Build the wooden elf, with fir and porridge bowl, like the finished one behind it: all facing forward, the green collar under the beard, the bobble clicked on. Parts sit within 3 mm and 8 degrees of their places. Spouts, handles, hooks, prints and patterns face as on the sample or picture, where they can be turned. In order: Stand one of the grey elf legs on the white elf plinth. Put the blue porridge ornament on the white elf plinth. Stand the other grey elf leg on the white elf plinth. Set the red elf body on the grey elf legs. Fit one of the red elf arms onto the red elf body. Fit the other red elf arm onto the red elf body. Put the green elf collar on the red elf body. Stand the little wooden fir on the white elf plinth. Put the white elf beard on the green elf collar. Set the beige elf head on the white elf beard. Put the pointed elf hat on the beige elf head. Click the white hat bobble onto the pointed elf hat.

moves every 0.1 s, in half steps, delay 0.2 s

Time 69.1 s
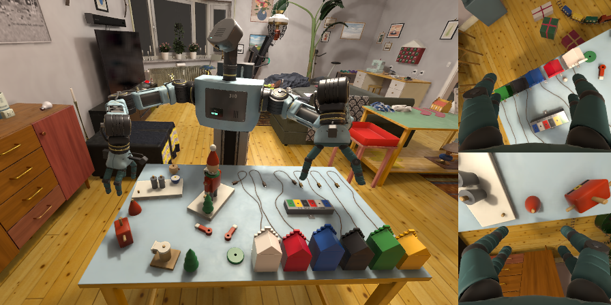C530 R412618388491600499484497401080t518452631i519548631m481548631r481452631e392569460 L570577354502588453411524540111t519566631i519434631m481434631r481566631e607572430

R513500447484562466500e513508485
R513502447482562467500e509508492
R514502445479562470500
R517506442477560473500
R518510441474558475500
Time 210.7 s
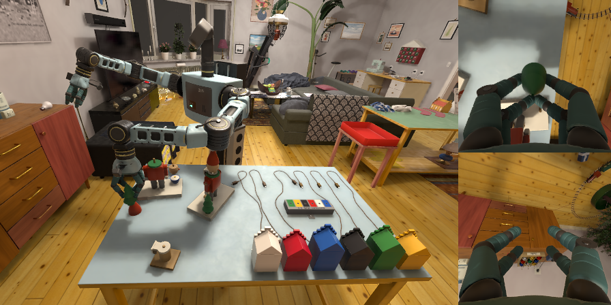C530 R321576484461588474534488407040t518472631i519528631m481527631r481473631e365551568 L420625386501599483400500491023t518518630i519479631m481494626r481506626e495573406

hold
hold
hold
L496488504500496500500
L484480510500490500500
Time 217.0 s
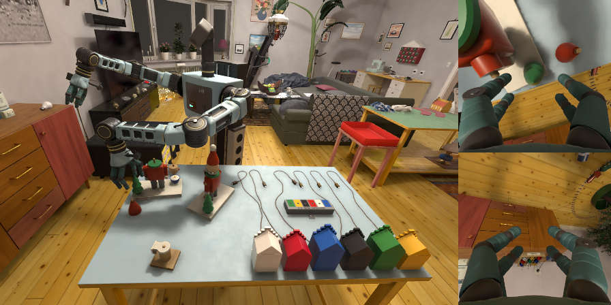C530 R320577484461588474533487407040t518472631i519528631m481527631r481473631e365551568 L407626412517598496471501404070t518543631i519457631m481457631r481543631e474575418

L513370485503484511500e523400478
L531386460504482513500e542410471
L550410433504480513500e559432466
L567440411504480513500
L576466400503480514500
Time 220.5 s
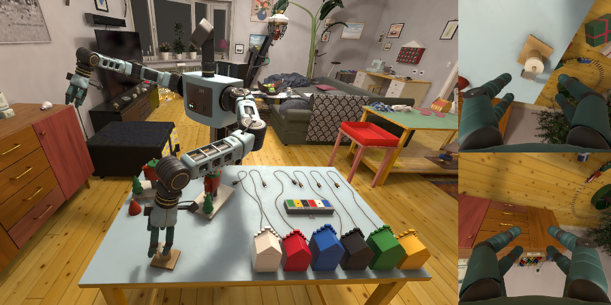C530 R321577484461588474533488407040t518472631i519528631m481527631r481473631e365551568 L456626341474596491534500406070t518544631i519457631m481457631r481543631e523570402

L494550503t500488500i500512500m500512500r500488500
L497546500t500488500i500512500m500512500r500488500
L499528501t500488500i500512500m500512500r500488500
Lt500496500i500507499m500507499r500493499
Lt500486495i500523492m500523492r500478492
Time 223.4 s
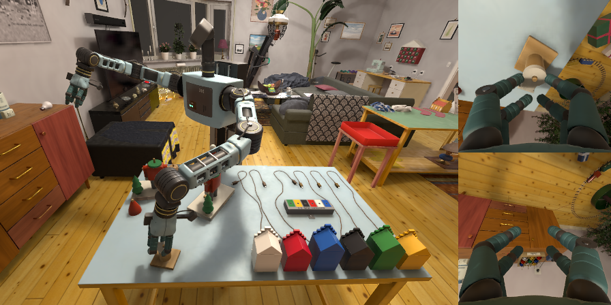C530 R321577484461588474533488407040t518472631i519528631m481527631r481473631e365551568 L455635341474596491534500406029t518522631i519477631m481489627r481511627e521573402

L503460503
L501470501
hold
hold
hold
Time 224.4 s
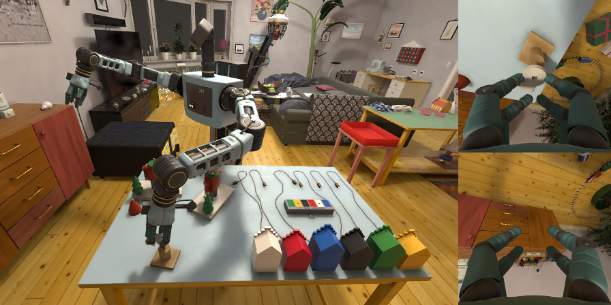C530 R321577484461588474533488407040t518472631i519528631m481527631r481473631e365551568 L454623343474596491533500406029t518522631i519477631m481490627r481511627e523569402

L482388562500536500500
L482384565501540501500
L480384566501542501500
L479388570501544501500
L476396576501546501500
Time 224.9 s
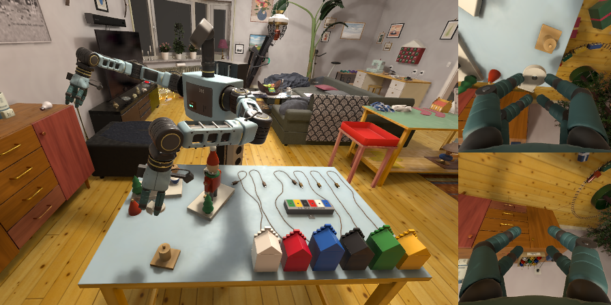C530 R321577484461588474533488407040t518472631i519528631m481527631r481473631e365551568 L450600355472596497509500400029t518522631i519477631m481490627r481511627e526562402

L473410587501548501500
L471428597503548500500
L466450607503548500500
L465468614503548500500
L463486618501546501500
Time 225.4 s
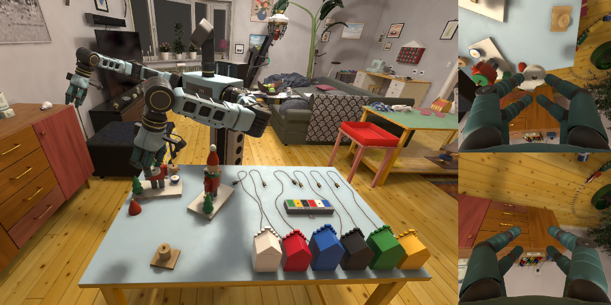C530 R321577484461588474533488407040t518472631i519528631m481527631r481473631e365551568 L444582375473596508472500404029t518522631i519477631m481490627r481511627e523557402

L463500621501546501500
L462514622501546501500
L460526624503548500500
L460542621503546500500
L463554615503544500500e466518499
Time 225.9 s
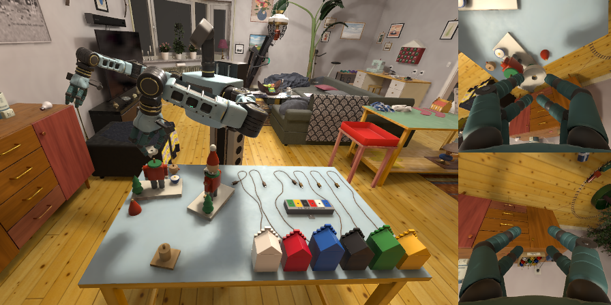C530 R321577484461588474533488407040t518472631i519528631m481527631r481473631e365551568 L436583398476596515444500417029t518522631i519477631m481490627r481511627e520558402

L466564610503540500500e465520501
L469570601503536500500
L477570583501528501500
L483566563501520501500
L492554538501512501500
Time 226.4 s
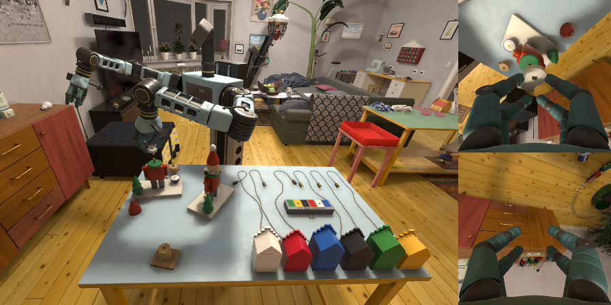C530 R321577485461589474533488407040t518472631i519528631m481527631r481473631e365551568 L429596421482596522423501436029t518522631i519477631m481490627r481511627e512563402

L497542520
L501524507
hold
hold
L503500500
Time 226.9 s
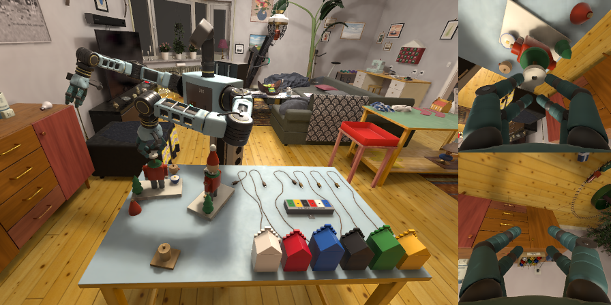C530 R321577484461588474533488407040t518472631i519528631m481527631r481473631e365551568 L427604425483596524420501440029t518522631i519477631m481490627r481511627e511566402

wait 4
L504500499
hold
hold
hold
L503502500
L503504497
L503510497
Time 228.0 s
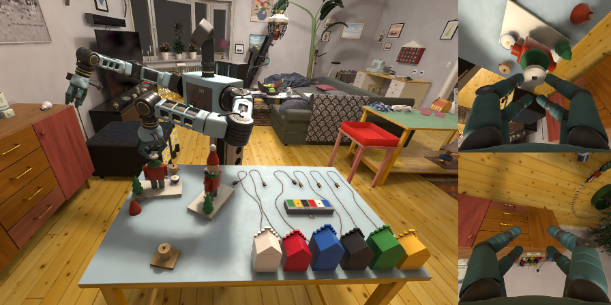C530 R321577484461588474533488407040t518472631i519528631m481527631r481473631e365551568 L427605425483596524420501440029t518522631i519477631m481490627r481511627e512566402

L501514499
L503520500
L501524501
L504524502
L503522500
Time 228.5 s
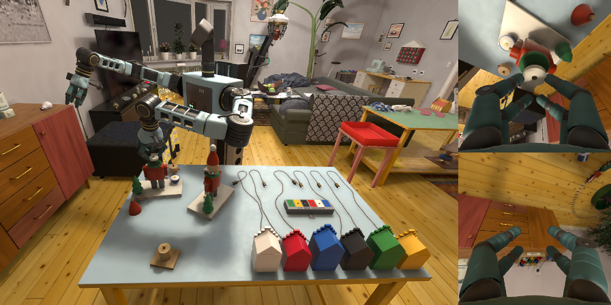C530 R321577484461588474533488407040t518472631i519528631m481527631r481473631e365551568 L427608425483596524420501440029t518522631i519477631m481490627r481511627e512568402

L503514500
hold
hold
hold
R518506496501500499500t500494500i500506500m500507500r500494500 Lt500494498i500510497
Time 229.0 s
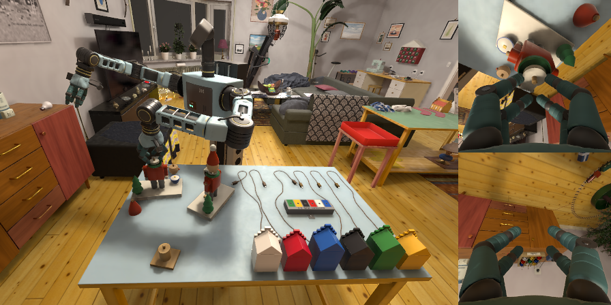C530 R321577485461588474533487407040t518472631i519528631m481527631r481473631e365551568 L427610425483596523420500440028t518522631i519477631m481490627r481511627e512569402

R540514490501498499500t500486500i500514500m500514500r500486500 L501502501t500498499i500503499
R571526482503496494500m500513500 Lt500501500i500499500m500499500r500501500
R597536477504496493500 L503500500t500503500i500497500m500497500r500503500
R615546473507496490500 Lt500505500i500495500m500494500r500506500
R625550472509494489500 L503496500t500513500i500487500m500481503r500518503
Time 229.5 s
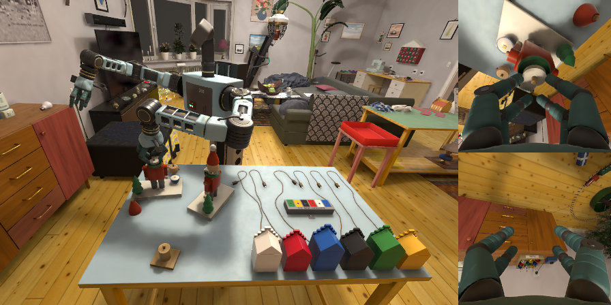C530 R330581482463590475535488407065t518459631i519540631m481540631r481460631e364552568 L427611425483596524420501440032t518524631i519475631m481489627r481512627e512569402

R628552472509492486500e494494473 L506480497t500509500i500491500m500481503r500518503
R629552470509492486500 L510462488499498501500i500495500m500484502r500515502
R629550470509492486500 L525446462494494503500m500491501r500509501
R631552469510492485500 L540438434489488505500r500505501
R631552469510492485500 L552440409481482507500r500503501
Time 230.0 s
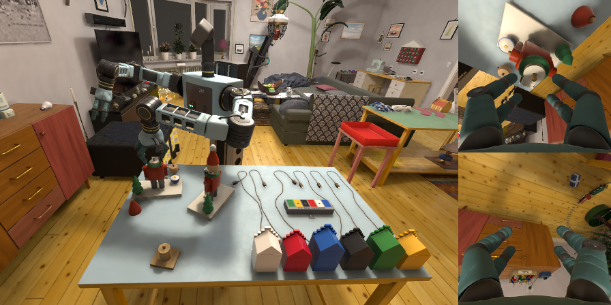C530 R359593475473594480538491408067t518458631i519541631m481541631r481459631e363551563 L430604421482596522421499438052t518534631i519466631m481468630r481532630e514567402

R631552469510492485500 L560444395477478508500
R629552468510492485500e496496418 L563450390473474509500
R628552469512490483500e501496411 L565452388470472509500
R628552469512490483500 L565454388467470506500m500499500
R629552470512492486500 L563454387466468505500
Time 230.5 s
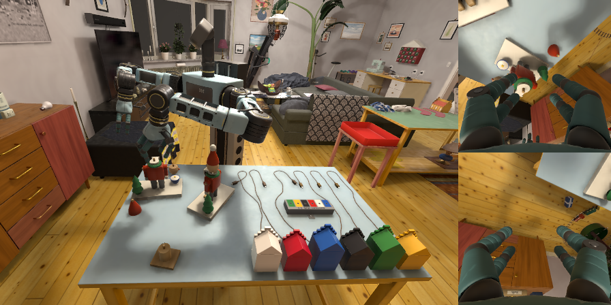C530 R384603469482597486542494410067t518458631i519541631m481541631r481459631e362550547 L441594400474596503432484428052t518534631i519466631m481467631r481534631e529562402

R629552470512492486500 L563454387465468503500
R628552469510492488500 L563454387466470502500
R628552469509492486500e535520392 L562456388467472501500
R629554470509492486500e543524392 L562456391470474501500
R627556470509494489500e552524395 L555460401475476499500
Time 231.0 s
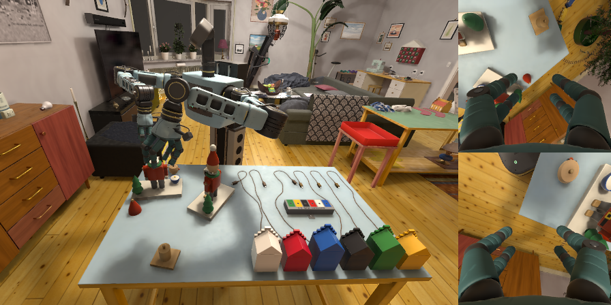C530 R411614463492599493547498412067t518458631i519541631m481541631r481459631e366553524 L454585375474593475450464421052t518534631i519466631m481466631r481534631e539559405

R622556472509494489500 L546464415479482498500e510488504
R604560478506494492500 L535474436484486498500
R580560482504496493500 L524480455
R550558491 L513490476
R524548496 L504494493
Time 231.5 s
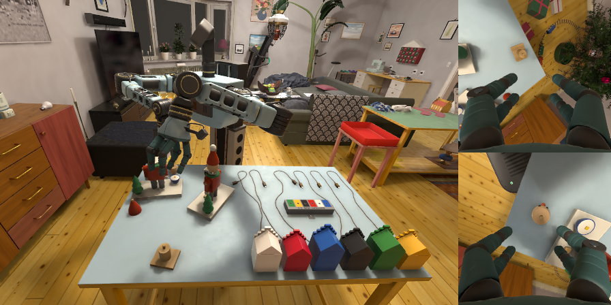C530 R437628457499600500551501414067t518458631i519541631m481541631r481459631e377559505 L464578357478589459460454421052t518534631i519466631m481466631r481534631e542557406

hold
R501514501
R500502503499500499500
R500500503 L500498503
hold
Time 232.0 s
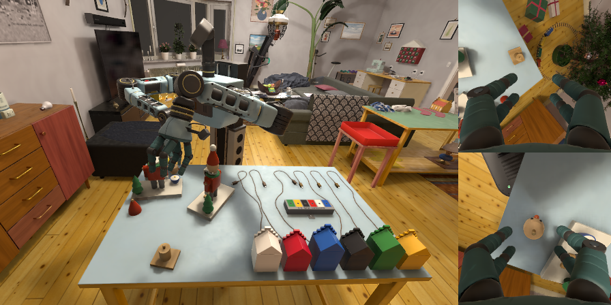C530 R438633457500600500551500414067t518458631i519541631m481541631r481459631e379562502 L464577356479588458460453421052t518534631i519466631m481466631r481534631e542557406

hold
hold
hold
R497500503 L497498506
hold
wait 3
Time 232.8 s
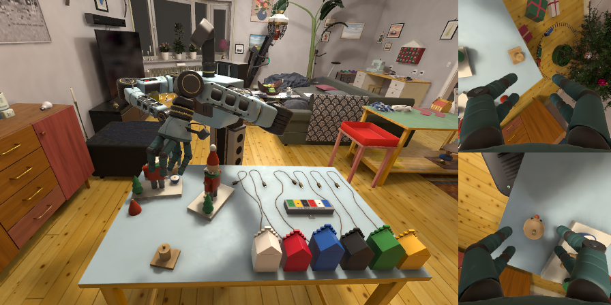C530 R438633457500600500551500414067t518458631i519541631m481541631r481459631e379563503 L464577356479588458460453421052t518534631i519466631m481466631r481534631e542557406

R500514503t501511500i500489500m500489500r500511500
R501530504t501512500i500488500m500488500r500512500
R501546504t500512500i500488500m500488500r500512500
R501554504t500512500i500488500m500488500r500512500
R501548504t500511500i500488500m500488500r500512500
R500538503t500508498i500487497m500488497r500512497
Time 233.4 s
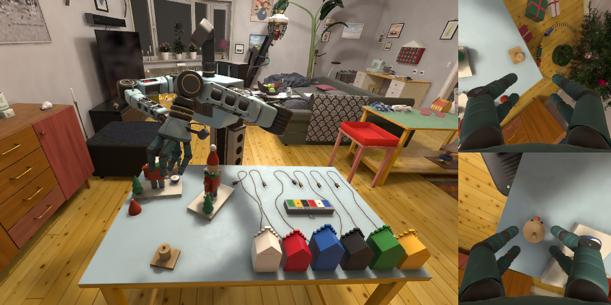C530 R438640457500600500551500414040t519473631i519528631m481528631r481472631e380566502 L464577356479588458460453421052t518534631i519466631m481466631r481534631e542557406

R500520503t500504500i500496500m500496500r500504500
Rt500507498i500490497m500490497r500510497
Rt500514495i500480492m500480492r500521492 L500498503
Rt500521491i500470485m500470485r500531485
Rt500518493i500472487m500472487r500528487
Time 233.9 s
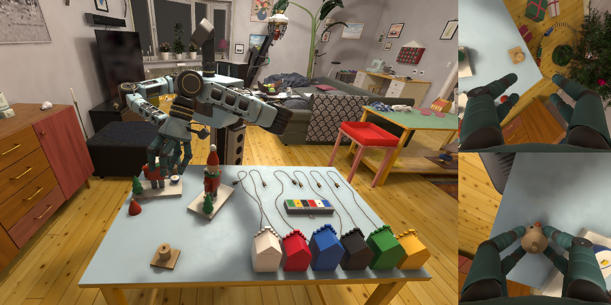C530 R438644457500600500551500414023t519481630i519520630m481520630r481480630e380568502 L464577356479588458460453421052t518534631i519466631m481466631r481534631e542557406

Ri500473488m500473488
hold
Rt499516494
hold
Ri500474489m500475489r500526488
Ri500475489
hold
R498496504
R498484504
R500460503
R500436503
R501410501
R500396503
